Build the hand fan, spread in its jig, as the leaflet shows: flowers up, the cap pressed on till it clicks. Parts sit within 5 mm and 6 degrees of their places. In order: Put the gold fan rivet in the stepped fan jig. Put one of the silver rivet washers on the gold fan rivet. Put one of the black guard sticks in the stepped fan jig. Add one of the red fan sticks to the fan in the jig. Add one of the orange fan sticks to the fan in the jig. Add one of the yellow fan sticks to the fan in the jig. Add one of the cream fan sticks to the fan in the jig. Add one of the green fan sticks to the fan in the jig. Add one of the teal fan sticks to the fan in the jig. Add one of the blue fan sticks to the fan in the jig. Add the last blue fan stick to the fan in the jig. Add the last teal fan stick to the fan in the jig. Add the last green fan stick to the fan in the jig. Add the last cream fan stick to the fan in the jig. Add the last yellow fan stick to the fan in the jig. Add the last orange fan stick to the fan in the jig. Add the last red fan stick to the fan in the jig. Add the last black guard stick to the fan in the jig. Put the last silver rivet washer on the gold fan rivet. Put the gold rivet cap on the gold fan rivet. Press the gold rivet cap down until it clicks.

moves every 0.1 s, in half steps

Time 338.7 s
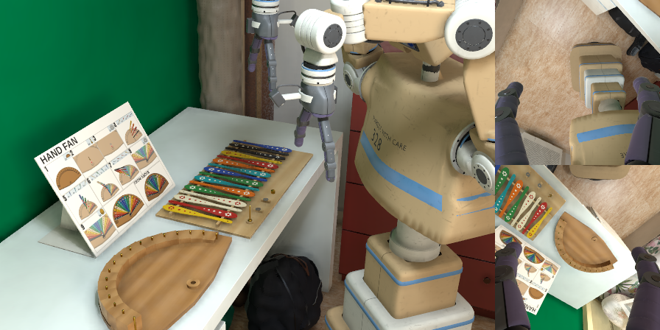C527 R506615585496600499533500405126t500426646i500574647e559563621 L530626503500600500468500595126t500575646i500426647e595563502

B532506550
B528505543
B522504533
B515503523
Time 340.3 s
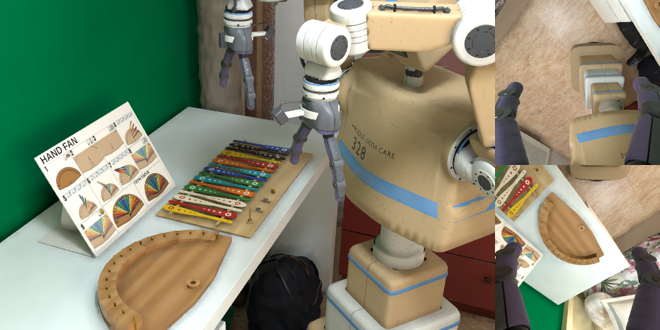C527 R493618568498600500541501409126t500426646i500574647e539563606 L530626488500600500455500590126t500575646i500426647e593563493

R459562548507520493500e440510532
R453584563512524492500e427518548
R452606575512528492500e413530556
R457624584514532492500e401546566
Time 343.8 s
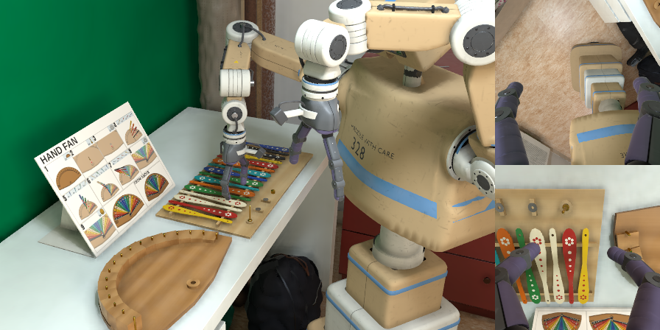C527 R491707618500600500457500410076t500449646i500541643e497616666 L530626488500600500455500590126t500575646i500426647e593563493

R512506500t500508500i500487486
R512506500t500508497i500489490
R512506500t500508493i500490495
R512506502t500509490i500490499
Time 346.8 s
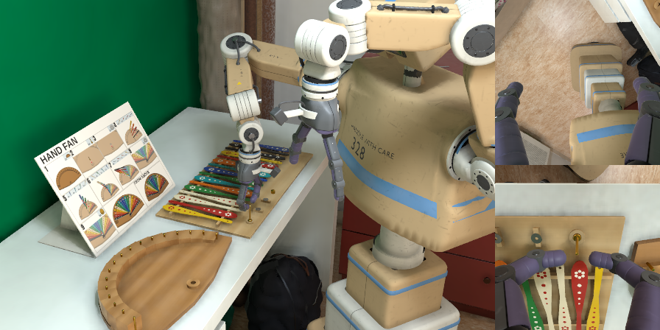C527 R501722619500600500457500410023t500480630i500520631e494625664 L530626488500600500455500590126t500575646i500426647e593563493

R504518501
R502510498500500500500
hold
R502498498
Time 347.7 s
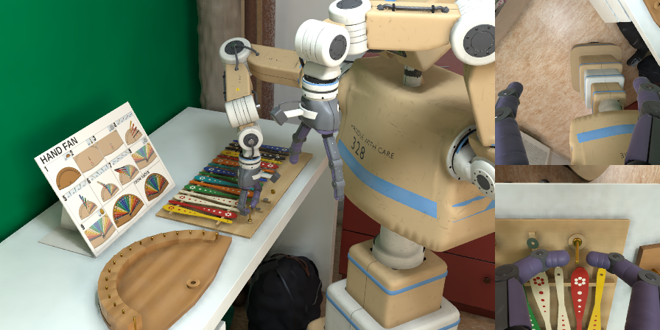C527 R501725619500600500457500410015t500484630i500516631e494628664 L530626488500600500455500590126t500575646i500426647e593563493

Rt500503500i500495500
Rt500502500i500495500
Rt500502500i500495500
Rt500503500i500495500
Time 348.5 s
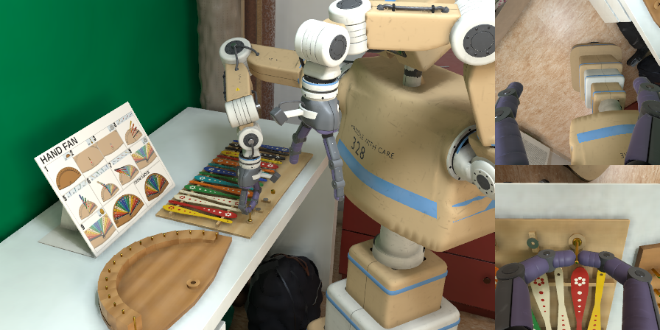C527 R501725619500600500457500410000t500490631i500507632e494628664 L530626488500600500455500590126t500575646i500426647e593563493

Rt500501498i500495496
R502496500t500503496i500492494
R502490498t500504497
R499482492t500505498
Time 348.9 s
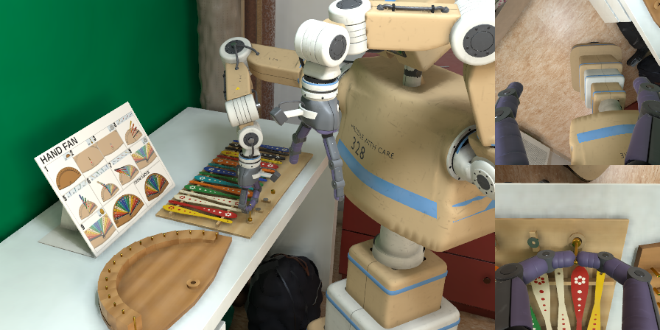C527 R501724619500600500457500410000t500490629i500506630e494628664 L530626488500600500455500590126t500575646i500426647e593563493

R491476480i500493497
R479472458
R465474433
R453478411
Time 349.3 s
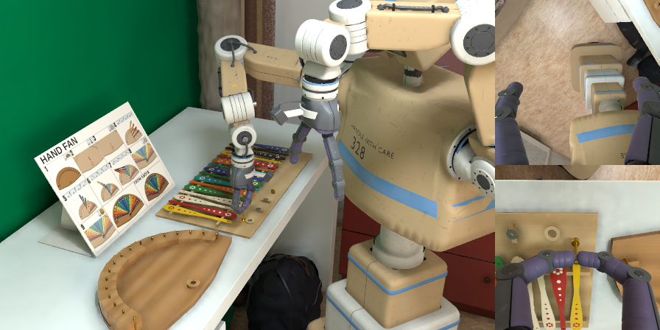C527 R495720608500600500457500410000t500490629i500506630e490624656 L530626488500600500455500590126t500575646i500426647e593563493

R445484397
R440490388e474490392
R439492384e480492391
R439494386e491498389
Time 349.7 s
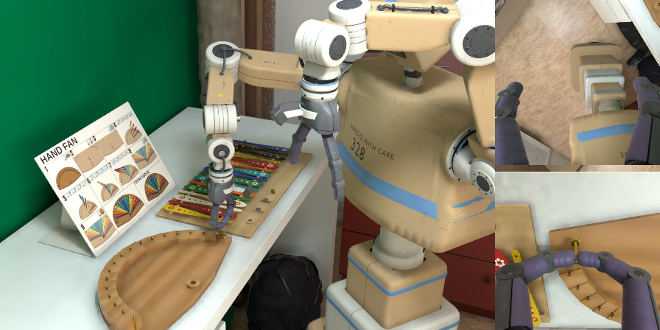C527 R482718585501600501457501410000t500490629i500506630e485622634 L530626488500600500455500590126t500575646i500426647e593563494

R438496388e499504386
R442500392e507512388
R443502397e516514385
R449502408
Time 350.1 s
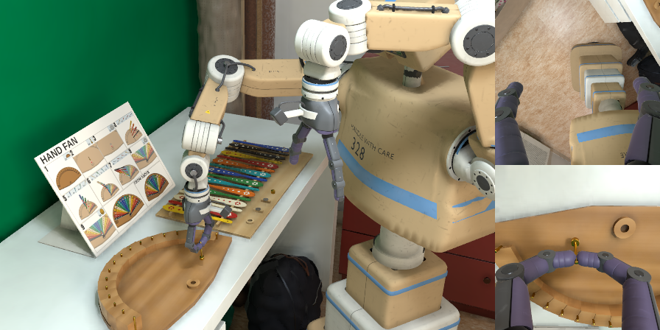C527 R469719562501600501457501410000t500490629i500506630e486624609 L530626488500600500455500590126t500575646i500426647e594563493

R455502419
R464502439
R476502461
R487500480
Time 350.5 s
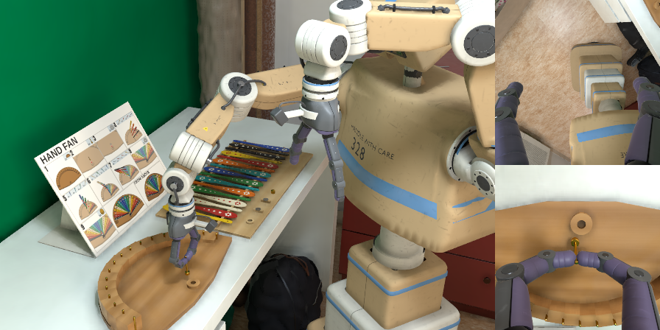C527 R463720550501600500457501410000t500490629i500506630e494628591 L530626488500600500455500590126t500575646i500426647e594563493

R497498493
hold
hold
hold
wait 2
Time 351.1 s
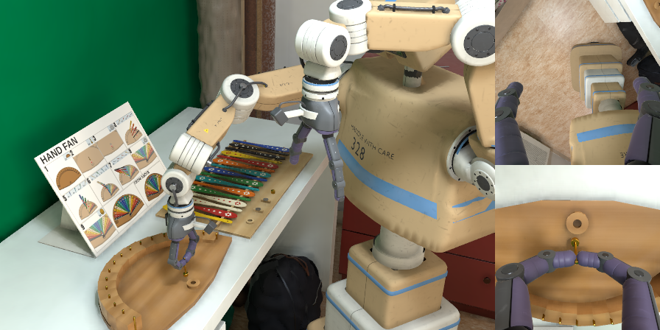C527 R462720549500600500457500410000t500490629i500506630e494629589 L530626488500600500455500590126t500575646i500426647e594563493

R503498507
hold
hold
hold
R506498501498500500500
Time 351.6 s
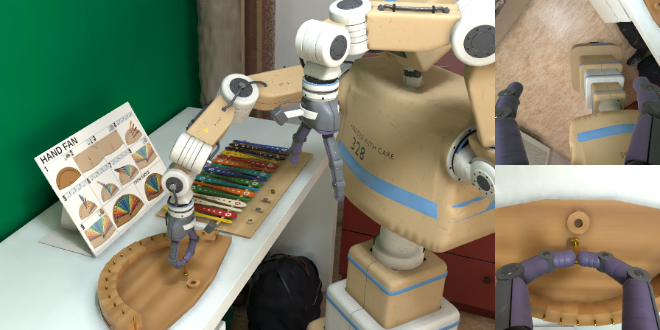C527 R462720550500600500457500410000t500490629i500506630e494629590 L530626488500600500455500590126t500575646i500426647e594563493

R510500500
R513500498498500502500
R513500496496500501500
R513500496
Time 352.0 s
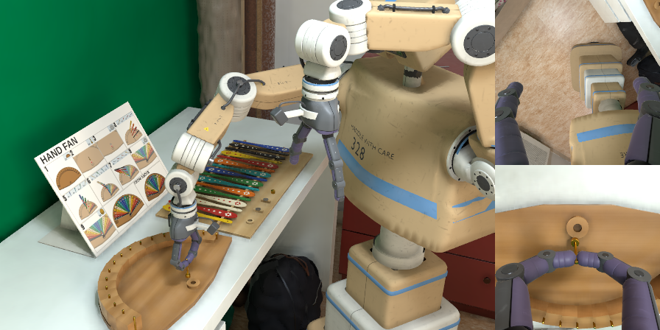C527 R464720549500600498457498410000t500490629i500506630e493629592 L530626488500600500455500590126t500575646i500426647e594563493

R513500496498500500500
R513500496498500500500
R513502498496500501500
R511504498
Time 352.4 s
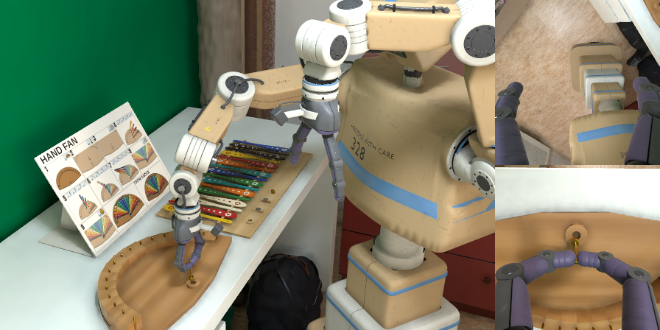C527 R466721547499600496457496410000t500490629i500506630e492629594 L530626488500600500455500590126t500575646i500426647e594563493

R511502498
R508502499498500500500
R504504501
R502504502
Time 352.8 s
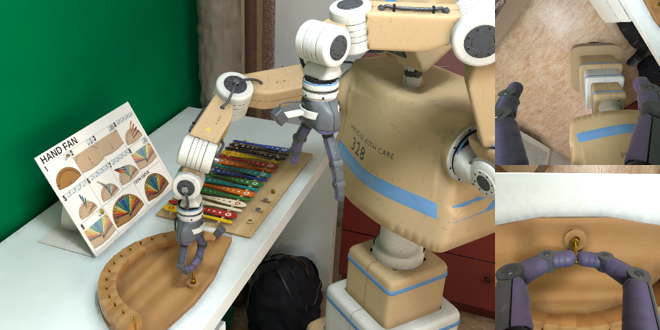C527 R467722547499600495457495410000t500490629i500506630e492630594 L530626488500600500455500590126t500575646i500426647e594563493

R504504501
R504506501
R504506503
R502504502
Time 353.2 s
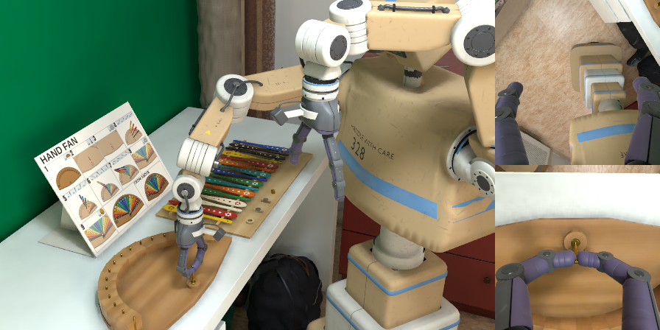C527 R467724547499600495457495410000t500490629i500506630e492631594 L530626488500600500455500590126t500575646i500426647e594563493

hold
hold
hold
R504498503t500502499i500496498
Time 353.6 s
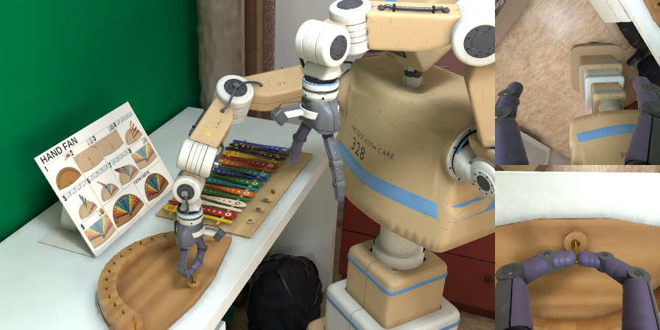C527 R467725547499600495457495410000t500490629i500506630e492631594 L530626488500600500455500590126t500575646i500426647e594563493

Rt500499500i500501500
Rt500497500i500502500
Rt500496500i500504500
R502498500t500491501i500511500
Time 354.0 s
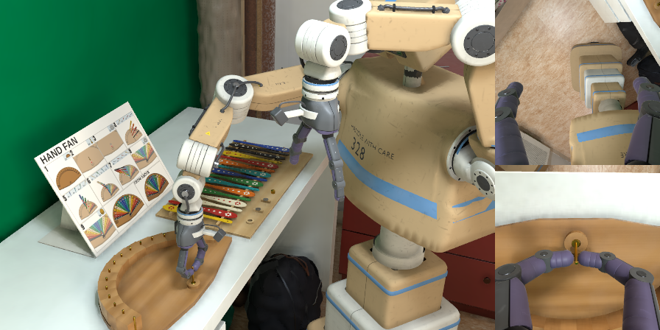C527 R467725547499600495457495410006t500487630i500509631e492631594 L530626488500600500455500590126t500575646i500426647e594563493

Rt500493500
Rt500496500i500507500
hold
Rt500501500
hold
R502494502
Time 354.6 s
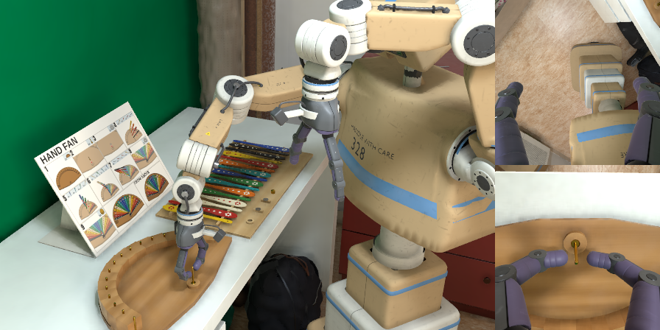C527 R467725547499600495457495410019t500482630i500518631e492631594 L530626488500600500455500590126t500575646i500426647e594563493

R502488502502500500500
R504480503504500501500
R505472505504500501500
R513468520504500499500
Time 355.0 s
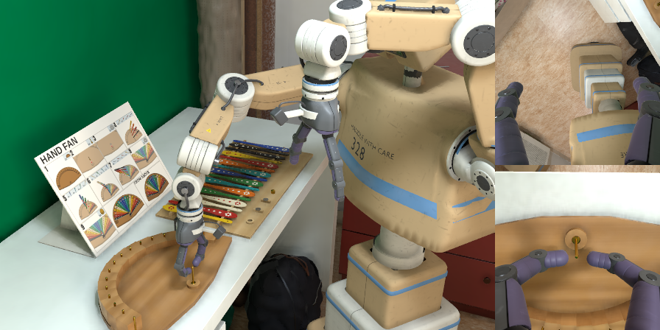C527 R467721547499600497457497410019t500482630i500518631e492629593 L530626488500600500455500590126t500575646i500426647e594563493

R521470540504500499500
R533476567504500499500
R543486589e470478590
R551492604502500498500e472482605
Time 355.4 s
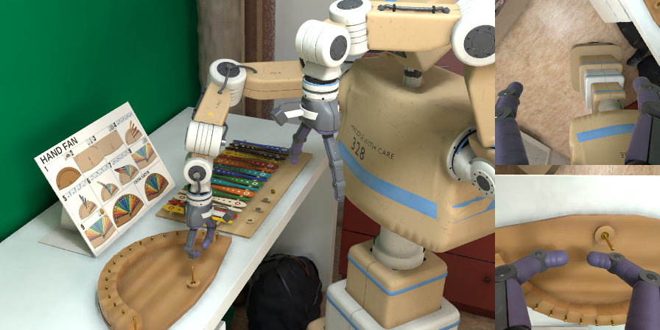C527 R473717560499600499457499410019t500482630i500518631e487624608 L530626488500600500455500590126t500575646i500426647e594563493

R555496615e481492612
R555498615e489498612
R557498617e499500611
R559500618e507500609
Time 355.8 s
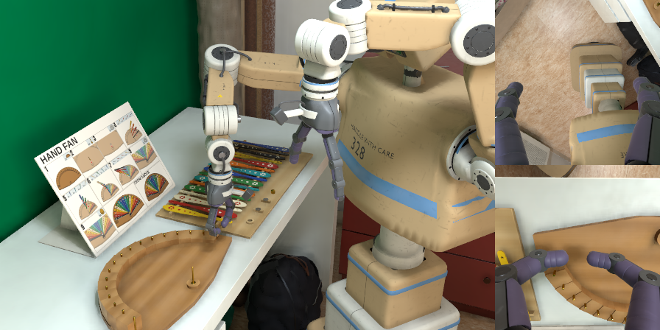C527 R484717584499600499457499410019t500482630i500518631e485623632 L530626488500600500455500590126t500575646i500426647e594563493

R558504620e518506609
R557508615e524508606
R555514613 Le493504503
R553518607
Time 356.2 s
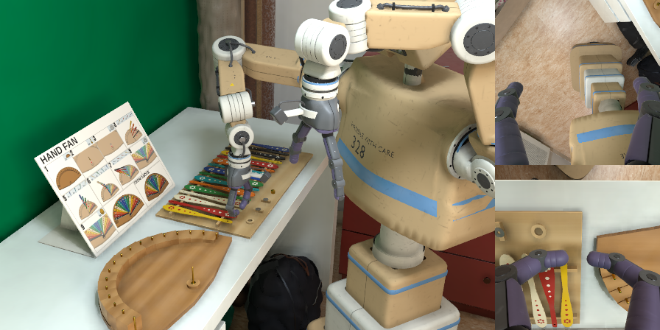C527 R495719608499600499457499410019t500482630i500518631e490624655 L530626488500600500455500590126t500575646i500426647e593562493

R551526604
R543524589
R540524576
R531518556
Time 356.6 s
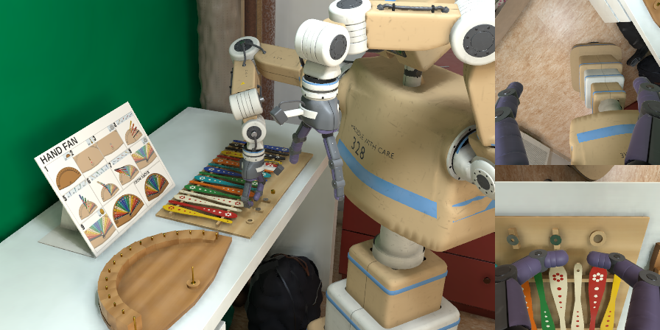C527 R505724628500600499457499410019t500482630i500518631e502631675 L530626488500600500455500590126t500575646i500426647e593563493

R520510536
R511504518
hold
hold
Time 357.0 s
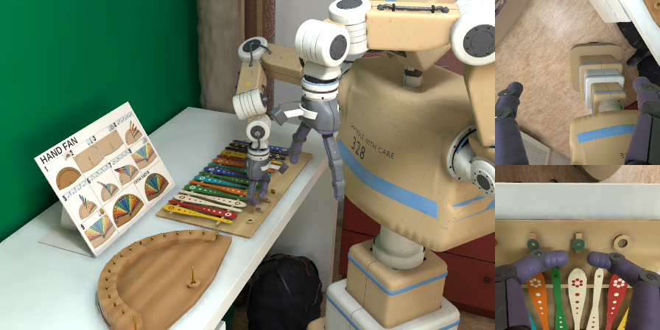C527 R507726633500600500457500410019t500482630i500518631e507632680 L530626488500600500455500590126t500575646i500426647e593563493

hold
hold
hold
R501496496
hold
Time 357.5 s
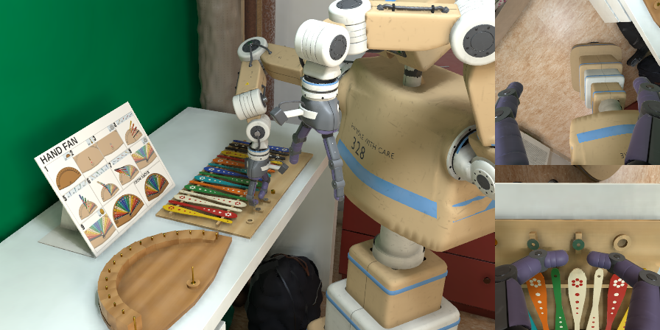C527 R507726633500600500457500410019t500482630i500518631e507632680 L530626488500600500455500590126t500575646i500426647e593563493

hold
hold
R502504498
R502510498
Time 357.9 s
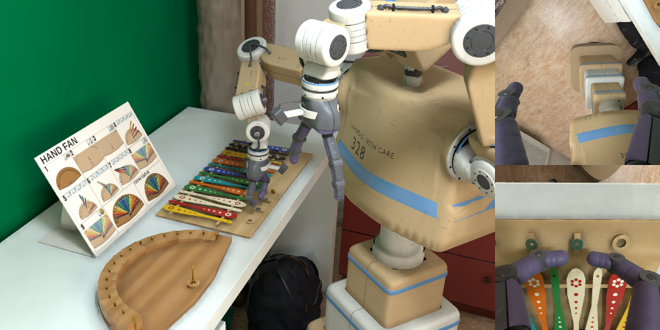C527 R507727633500600500457500410019t500482630i500518631e507632680 L530626488500600500455500590126t500575646i500426647e593563493

R502514500
R502518500
R502520498
R502518498
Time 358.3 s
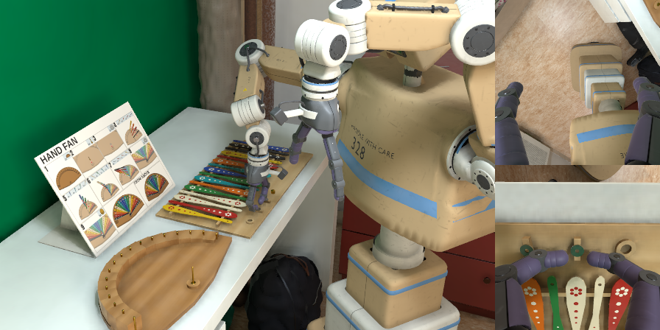C527 R507731633500600500457500410019t500482630i500518631e506634679 L530626488500600500455500590126t500575646i500426647e593563493

R502514500
R502508500
R502502498
hold
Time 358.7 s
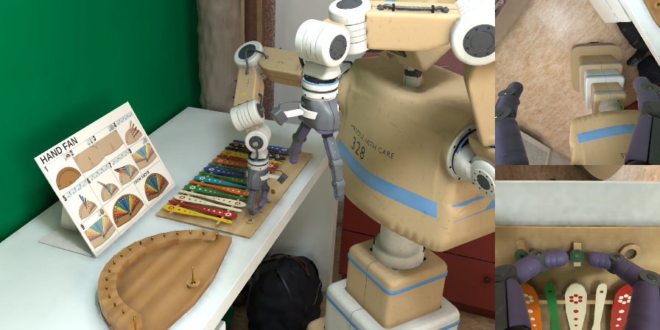C527 R507734633500600500457500410019t500482630i500518631e505635678 L530626488500600500455500590126t500575646i500426647e593563493

hold
hold
Rt500505500i500495500
hold
Ri500495500
